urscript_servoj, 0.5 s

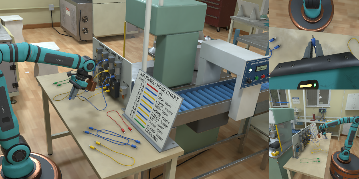R joints 12 -10 121 2 97 -14, 422 -68 127, -44 12 -89, 0 99 13, 12. Camera -534 -1411 984, 68 59 -44, 68 -73 5
servoj([0.2040, -0.1820, 2.1032, 0.0280, 1.6925, -0.2383])
rq_move(228)

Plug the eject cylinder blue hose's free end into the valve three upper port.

servoj([-0.0635, -0.0780, 1.9473, -0.1365, 1.8309, -0.9479])
rq_move(255)
